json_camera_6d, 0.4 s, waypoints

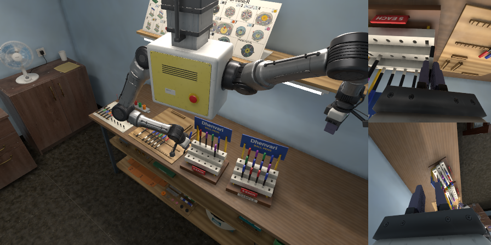R 607 23 974, 1 77 63, -74 43 -52, 24. L 10 142 1419, 31 50 81, -73 -42 54, 8. Base. Camera 1171, -1 -78 -63
{"right": {"position": [0.607, 0.023, 0.974], "rotation": [0.675, 0.464, -0.574, -0.738, 0.432, -0.519], "gripper": 0.024}, "left": {"position": [0.010, 0.142, 1.419], "rotation": [-0.606, 0.761, -0.233, -0.731, -0.416, 0.541], "gripper": 0.008}, "base": [0.000, 0.000, 0.000]}

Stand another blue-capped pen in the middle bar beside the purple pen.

{"right": {"position": [0.607, 0.023, 0.973], "rotation": [0.675, 0.464, -0.574, -0.738, 0.432, -0.518], "gripper": 0.024}, "left": {"position": [0.107, 0.158, 1.379], "rotation": [-0.434, 0.891, 0.136, -0.718, -0.433, 0.545], "gripper": 0.005}, "base": [0.000, 0.000, 0.000]}
